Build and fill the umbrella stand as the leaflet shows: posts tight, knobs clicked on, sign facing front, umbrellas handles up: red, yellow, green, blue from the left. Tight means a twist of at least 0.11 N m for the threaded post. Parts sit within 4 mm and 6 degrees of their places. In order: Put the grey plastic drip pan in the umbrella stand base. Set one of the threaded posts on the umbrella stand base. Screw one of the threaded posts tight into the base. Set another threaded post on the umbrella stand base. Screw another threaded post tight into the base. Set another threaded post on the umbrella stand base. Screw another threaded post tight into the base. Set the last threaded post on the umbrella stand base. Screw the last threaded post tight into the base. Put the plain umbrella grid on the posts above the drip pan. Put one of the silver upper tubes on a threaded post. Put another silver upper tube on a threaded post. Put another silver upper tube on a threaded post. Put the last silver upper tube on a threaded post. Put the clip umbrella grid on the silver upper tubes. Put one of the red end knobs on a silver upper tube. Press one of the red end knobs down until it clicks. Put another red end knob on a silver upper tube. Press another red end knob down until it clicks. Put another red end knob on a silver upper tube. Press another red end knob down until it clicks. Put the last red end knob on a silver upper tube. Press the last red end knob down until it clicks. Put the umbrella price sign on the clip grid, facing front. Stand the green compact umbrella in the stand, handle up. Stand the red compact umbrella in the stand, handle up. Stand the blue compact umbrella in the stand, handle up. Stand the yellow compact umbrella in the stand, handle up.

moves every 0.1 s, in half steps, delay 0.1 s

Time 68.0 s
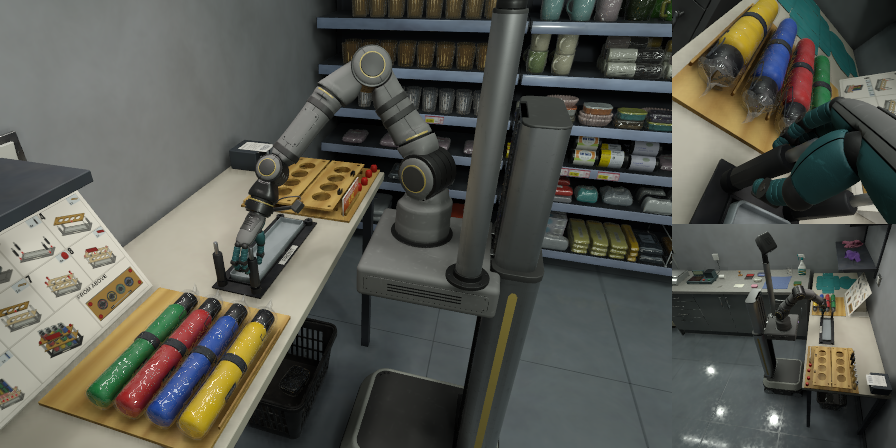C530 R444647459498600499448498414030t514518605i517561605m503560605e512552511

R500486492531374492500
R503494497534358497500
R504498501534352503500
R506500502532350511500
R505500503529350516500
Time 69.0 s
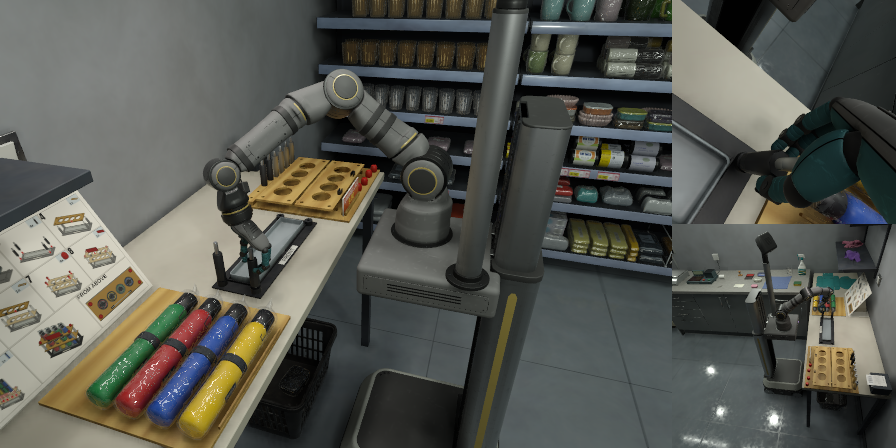C530 R445645458470594515584534458023t513522605i517558606m503557605e495563501

Rt500500499i500498499m501500500
Rt500508498i500491498m500499499
Rt501517494i500485496m500496498
R501500502500508500500t502523492i500482495m500494498
R500500500500548500500
R499498498500594500500t502519493i499485495
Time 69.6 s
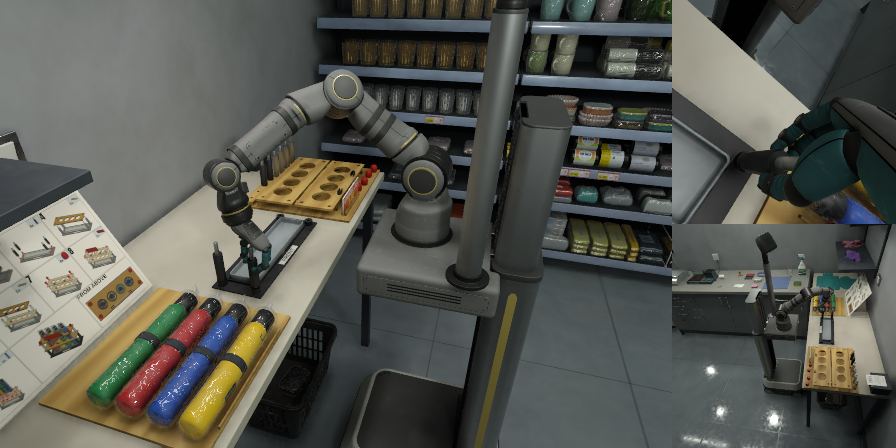C530 R445645458470594515585534459017t512525604i518556605m503553604e495563501

R497498497500630500500t503516494i498487496m500498499
R495500497500646500500t505516495
R494498498500654500500t506519493i498486495m500497499
R492498498499654502500t506522492i499485495
R494498500499656502500t506523492i499484495m501497499
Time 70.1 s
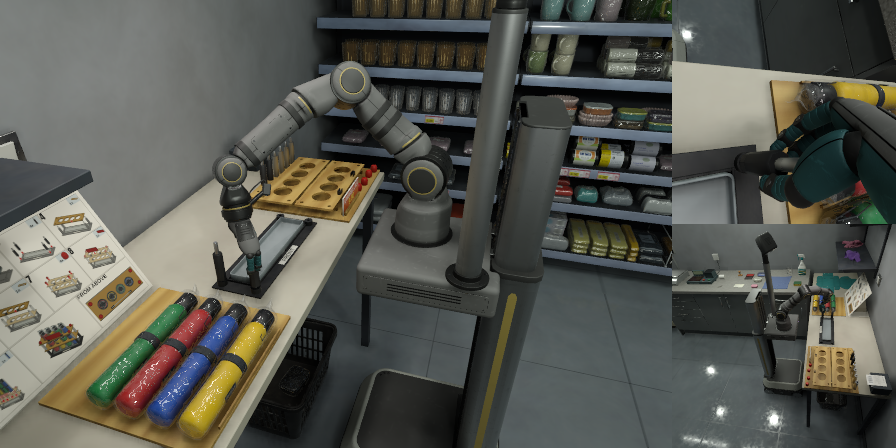C530 R444645458491594533528534410017t511524604i518555605m503552603e500558500

R494498500499654502500
R494498500499654502500t506523491
R496498501498654501500
R495498503499654502500
R498498501499656502500
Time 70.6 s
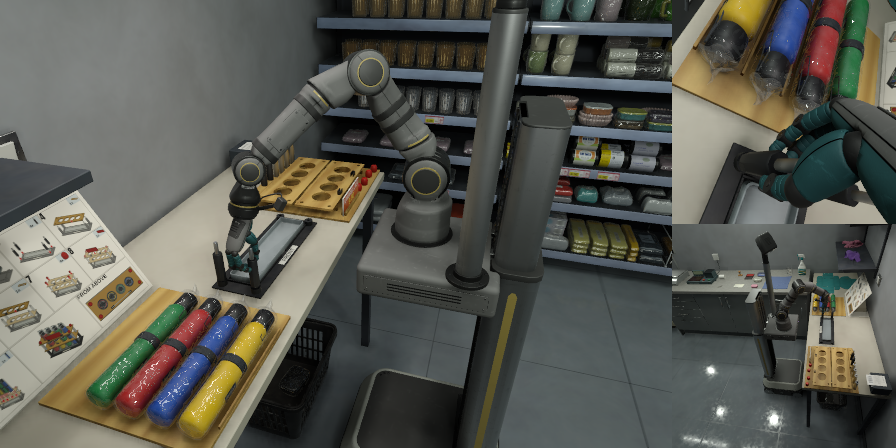C530 R444645459525594524433535434017t511524604i519555605m503552603e509550492

R498498501499656502500
R499498502499654502500
R499498502499654502500
R499498502500654500500t508523492
R500498500502654501500
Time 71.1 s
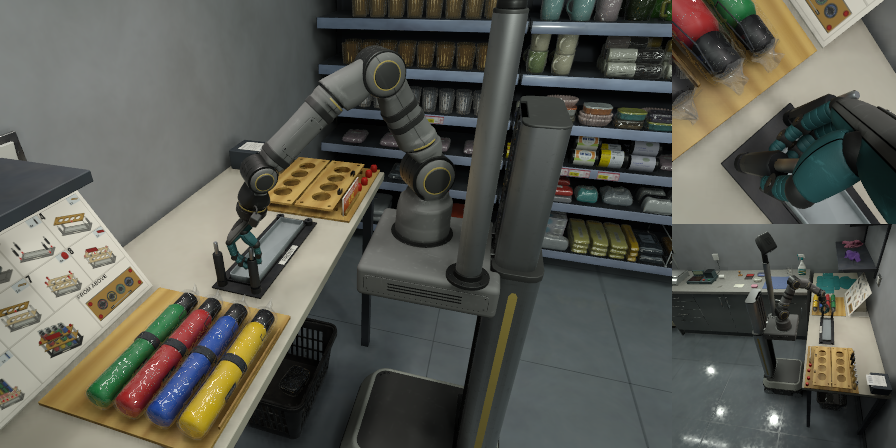C530 R445645459533594489411535529017t510524604i519555605m503552604e514547480

R500498500502654501500t509523491
R502500501502656501500
R502500499500656500500
R502500499500656500500
R502500499500646500500
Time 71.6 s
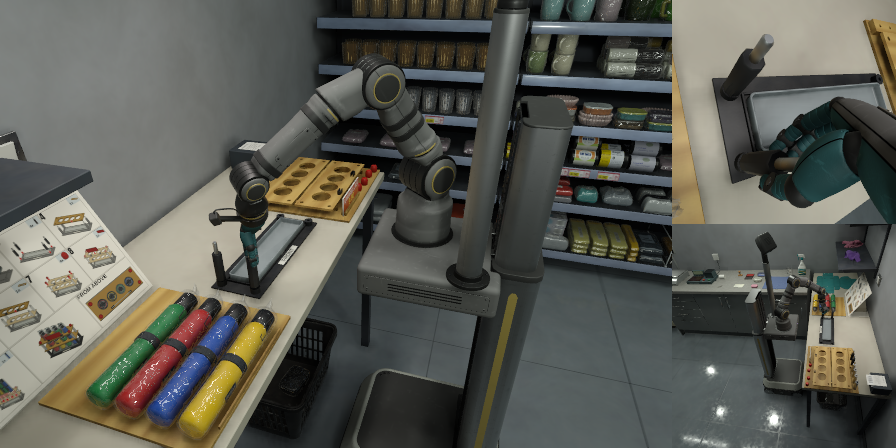C530 R445645459506594466484534593017t511525604i519556606m503553604e512550471

R501500498500606500500
hold
R498500501
Rt508522491i498483493m500495498
R497500503498502499500
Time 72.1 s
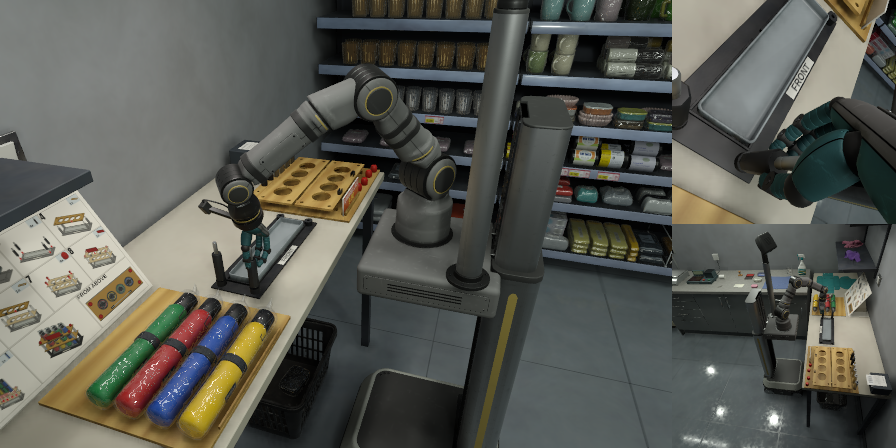C530 R445645459483594471546534582017t513525604i519556606m503553604e509554468

hold
hold
Rt502512497i500491498m500499500
Rt499500500i501500500m500501500
Rt499499500i500501500m500502500
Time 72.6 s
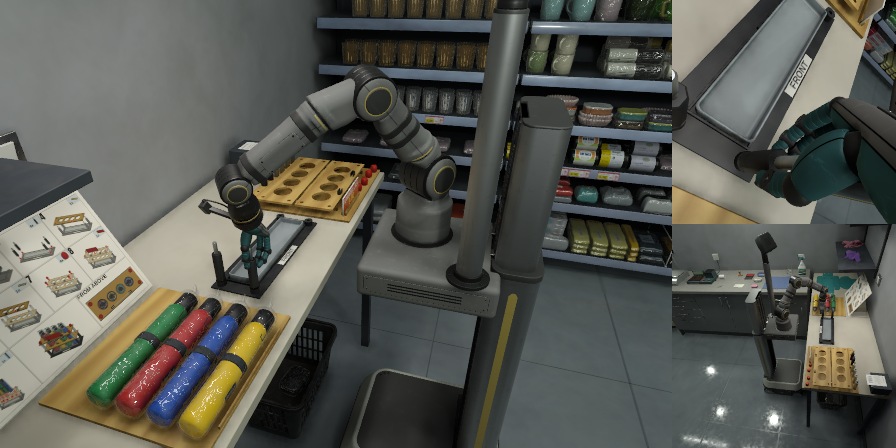C530 R445645458483594471547534581016t516525604i517557605m503551603e509554468

Rt499499500i500501500m500503500
Rt500499500i500502500m500503500
Rt501498500i500502500m500503500
Rt501496499i500504500m500504500
Ri500502500
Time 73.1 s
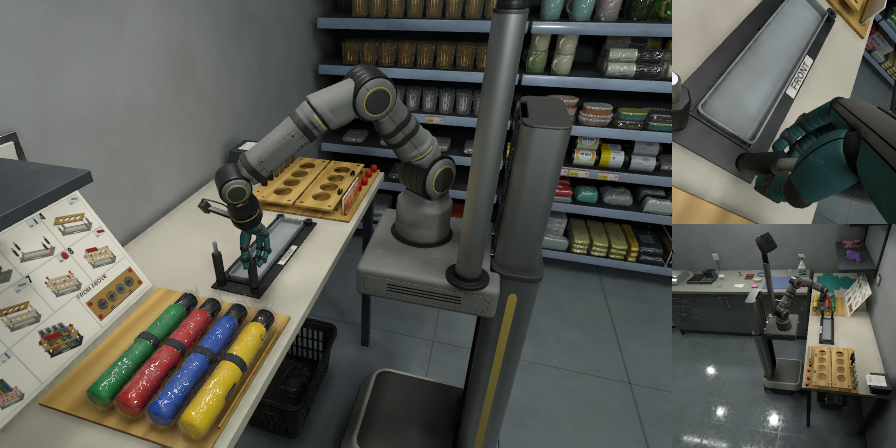C530 R444645459483594471547534581023t514522604i517559605m503555604e508554468

Rt499497500i501500500m500503501
Rm501502501
R499498502500474500500m501502501
R495498503500428500500
R493498502500386500500t499500500
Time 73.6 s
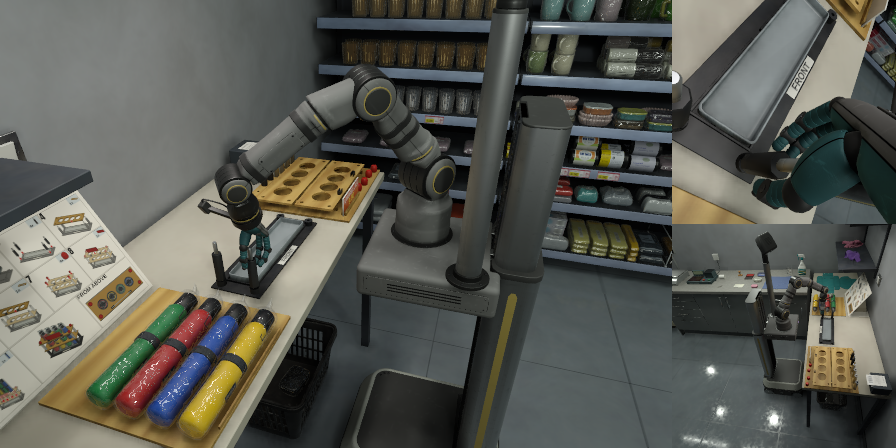C530 R444645459484594470544534583030t514518604i518561605m503559605e509554468

R493498502500360500500m500501500
R493498502500350500500
R494498500502346501500
R494498498502346501500
R495500495502346501500
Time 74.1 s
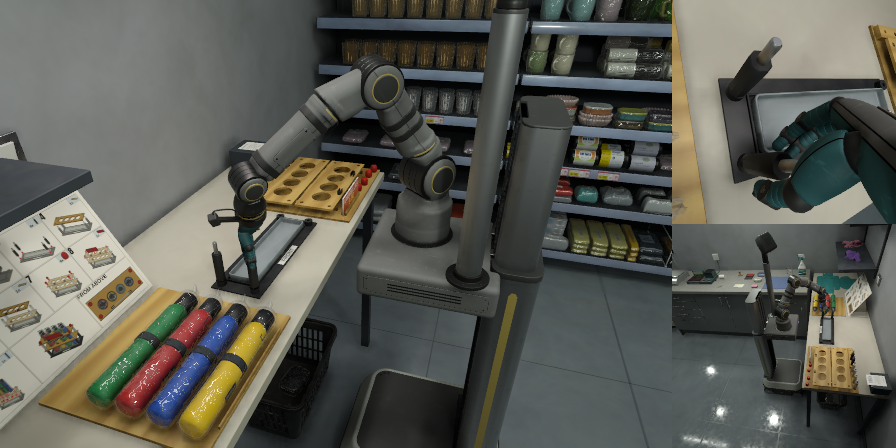C530 R444645459511594467471535589030t513518604i518561605m504560605e513550473

R497500495500346500500
R497498495499344502500
R499498496499344502500
R499498496499346502500
R501498496500346500500
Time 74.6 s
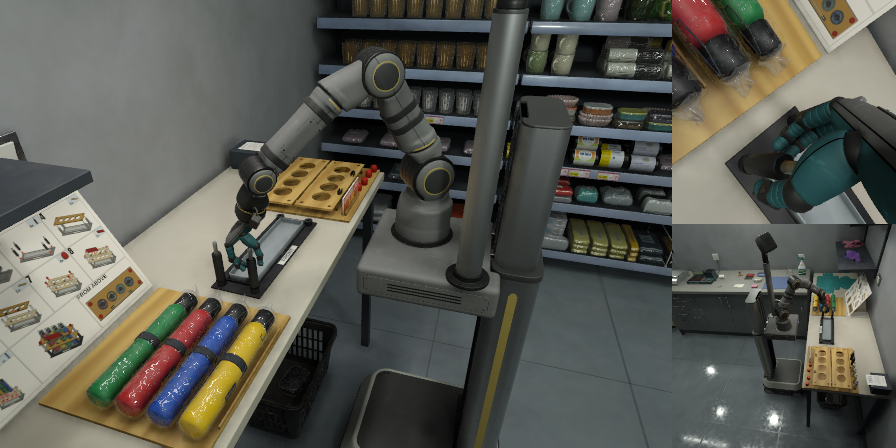C530 R444645458534594498406534506030t513518604i518561605m504560605e513547482

R503498497500346500500
R503498497498346499500
R505498497498346499500
R506498500498346499500
R506498500498344499500
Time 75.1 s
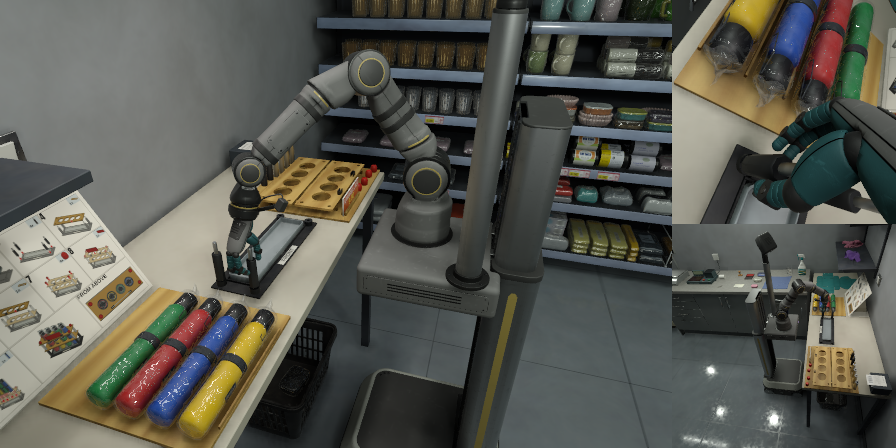C530 R444646458518594530451535420030t513518604i518561605m504560605e507551493

R508498502498344499500
R507498504499346498500
R507498506501346498500
R504500507500346500500
R502500507500372500500t500504500i500495500m500496500
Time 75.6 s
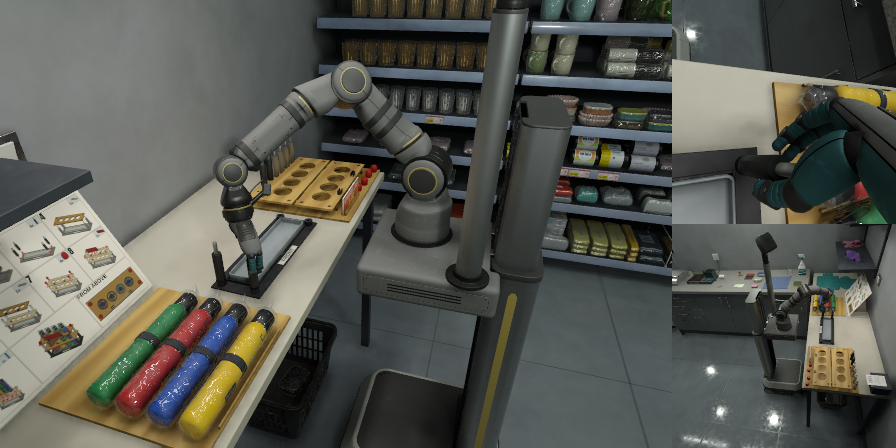C530 R445645458482594529549534420030t513518604i518561605m504560605e498559500

R501500504500418500500
Ri500495500
Rt500503500i500495500m500496500
Rt500499500i500501500m500496500
Ri500499499m500498500
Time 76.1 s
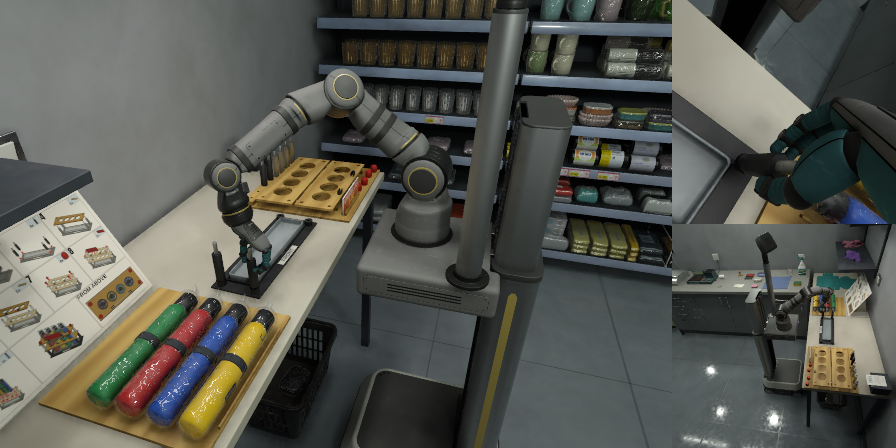C530 R445645458469594515585534459023t513521604i518556606m504556605e495563500

Rt500508498i499493498
Rt501518495i499487496m500497498
Rt502524492i499484494m500495497
Ri499484495m500495498
R500498500500526500500
R499498498500572500500t502519494i500486496
R497498497500614500500t502516495i500488496m500497499
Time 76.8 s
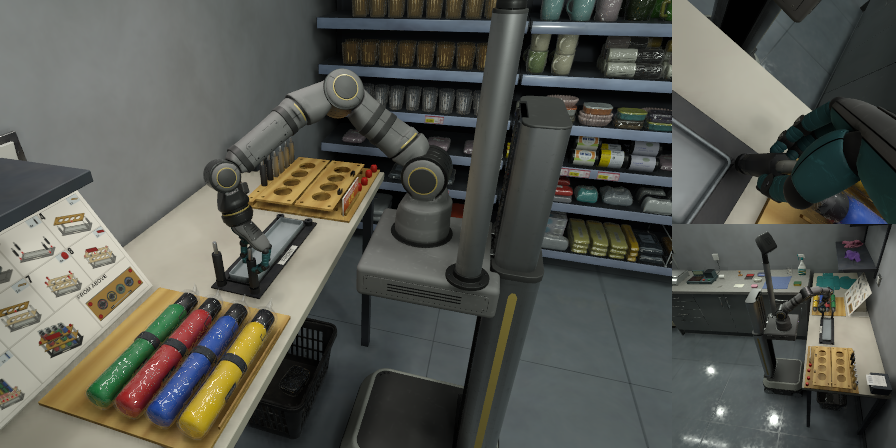C530 R445645458470594516584534457018t513523604i517554605m503553604e495562500

R495498497500640500500t502515496
R495498497500650500500
R494498498498654501500t503518495i499487496
R494498500498654501500t504521493i499486495m501496499
R493498502499654502500t505523492i499485495
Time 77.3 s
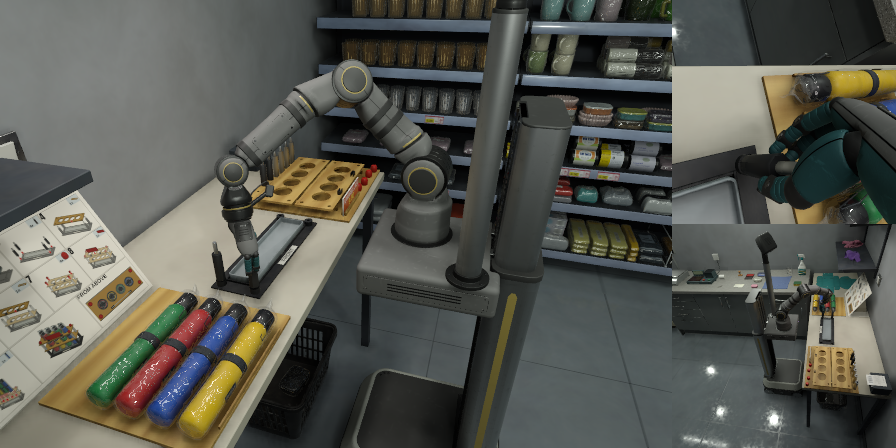C530 R444645458494594534517535408018t511522604i518553605m503553604e501556499

R493500502500654500500m501495498
R495500505500654500500m500495498
R497500505499656502500
R498498506499654502500
R500498506499654502500
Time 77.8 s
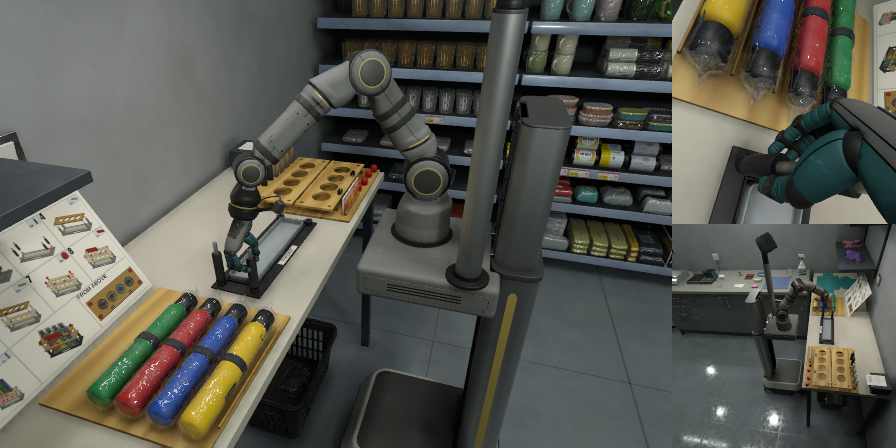C530 R444646458527594521426535442018t511523604i519553605m503553604e509549490

R500498506500654500500
R502500507500654500500t507522492i498485494
R504500507500654500500
R505500505502656501500
R507500504502656501500
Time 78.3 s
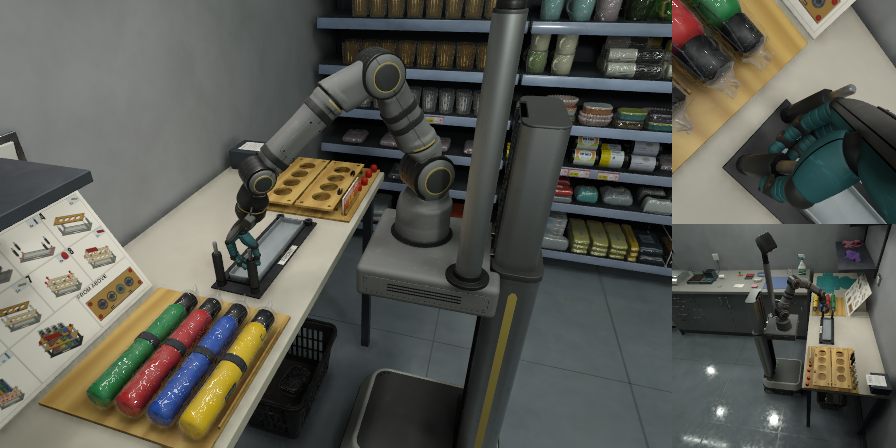C530 R444646459531594485414535538018t511524604i519554605m503554604e514547478

R507500504502656499500
R508500502501654498500
R508500500501654498500
R509500498501654498500
R507500498501628498500
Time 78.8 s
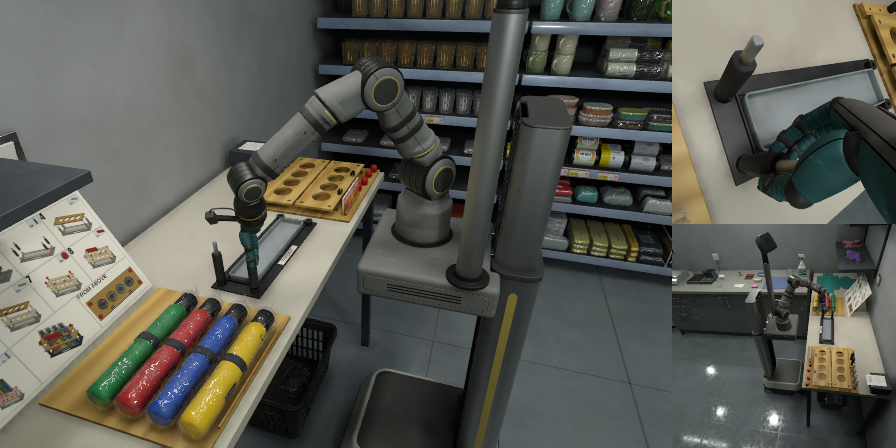C530 R444646459501594466495534594018t512524604i518554605m503554604e512551470

R505500497501582498500
hold
hold
Rt506521492i498483493
hold
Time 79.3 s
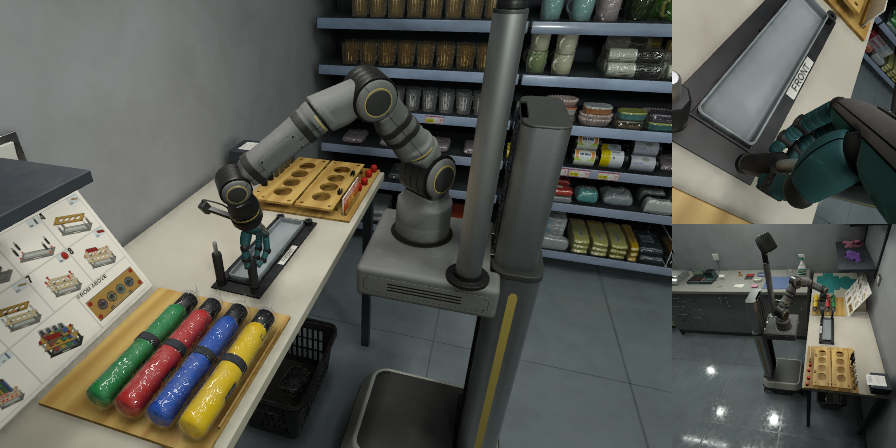C530 R445646459483594471547533582018t513524604i518554605m503553604e509554467

Rt504516495i499487496m500496499
Rt500506499i501495499m500499500
Rt498499500i502500500m500501500
Rt498499500i501501500m500502500
Rt498498500i500501500m500503500
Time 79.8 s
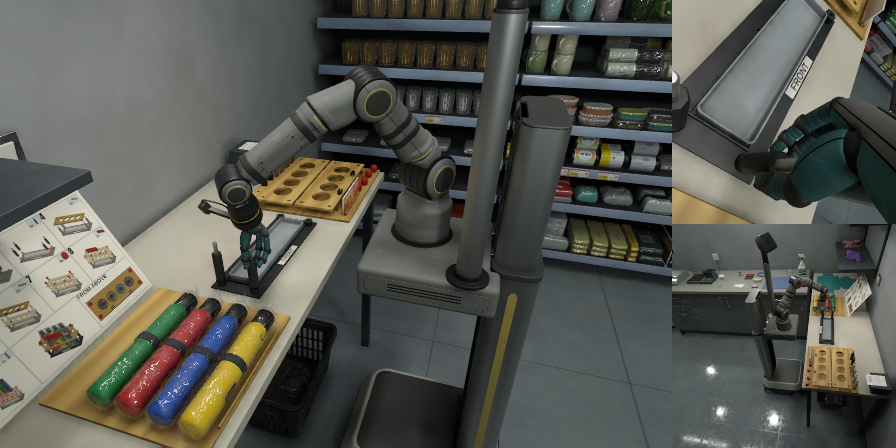C530 R445646459483594471547533582019t515523604i518556605m503553604e509554467

Rt499498500i500501500m500504500
Rt499496500i500503500m500504500
hold
Ri500503500
Ri500501500m500501500
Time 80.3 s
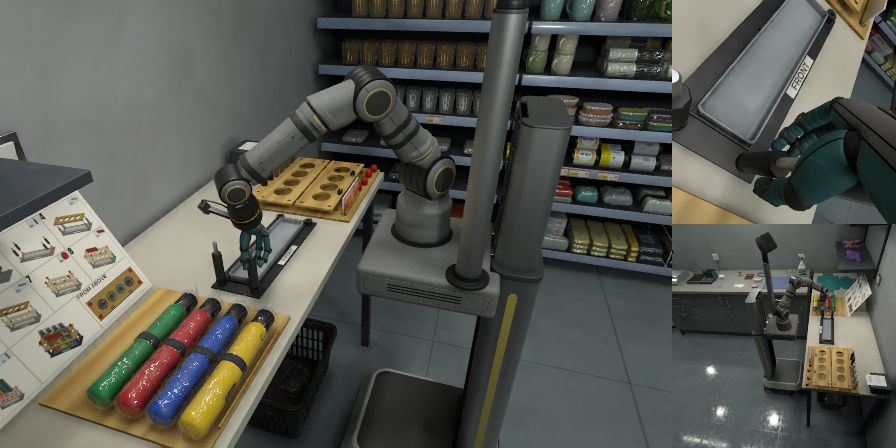C530 R445646459483594471547534582027t513519604i518560606m503558604e509554467

R499498504500492500500m500502501
R497498503500452500500
R495498505500406500500m501502501
R493500502500370500500t499500500i499500500
R493500502500354500500
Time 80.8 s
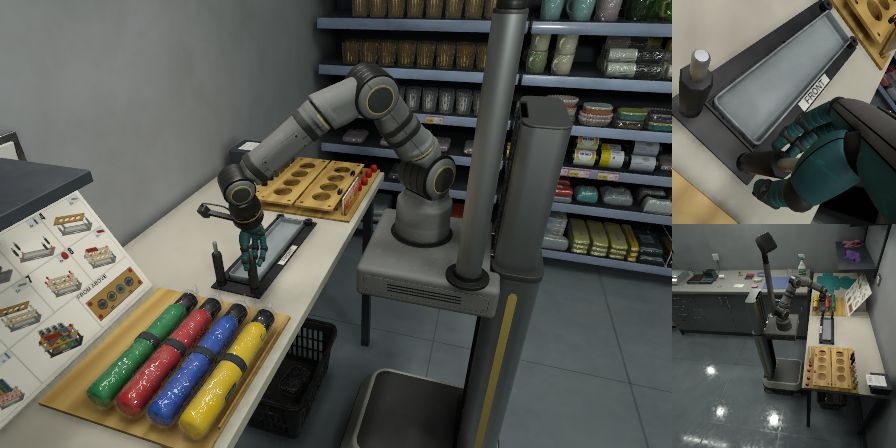C530 R444646459493594467520534592030t513518604i518561606m503560605e510553468

R494498500500348500500
R494498498500346500500
R495498497500346500500
R495498495500346500500
R497498495499346502500
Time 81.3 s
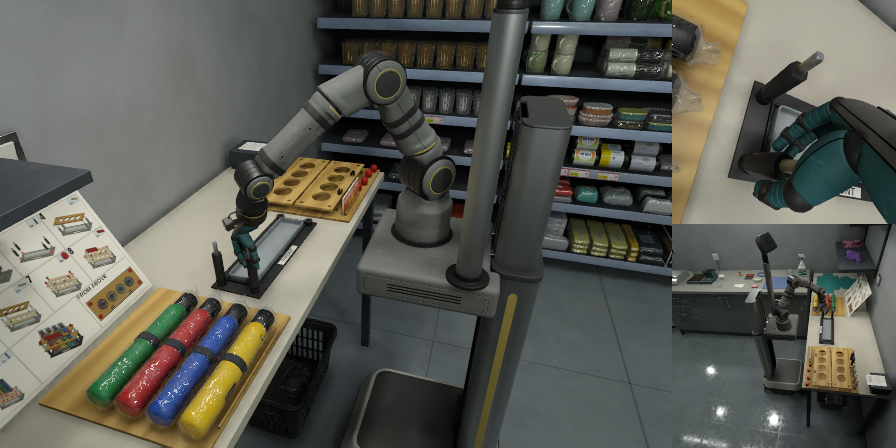C530 R444646458526594478429535562030t513518604i517561605m504561605e514549474

R497498495499346502500
R499498496499344502500
R501498496499344502500
R501498496499346502500
R503498497500346500500
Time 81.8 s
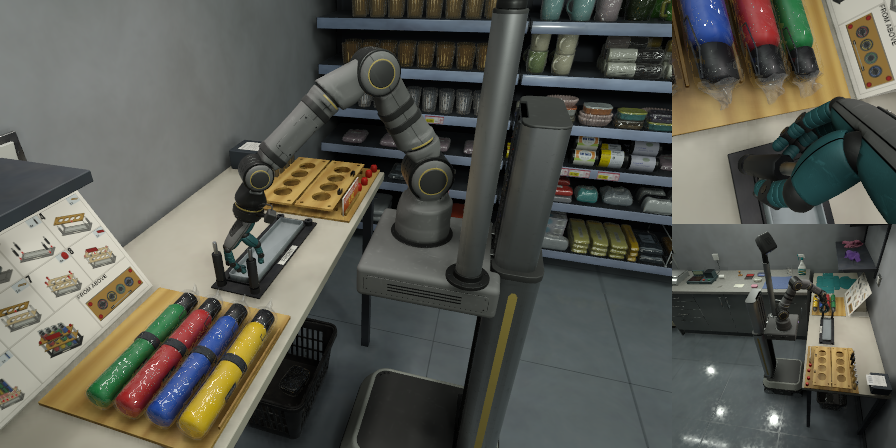C530 R444646458533594509410535475030t512518604i517561606m504561605e512548485

R505498497498346499500
R507498498498344499500
R506498500498344499500
R506498502498344499500
R505498503498346499500
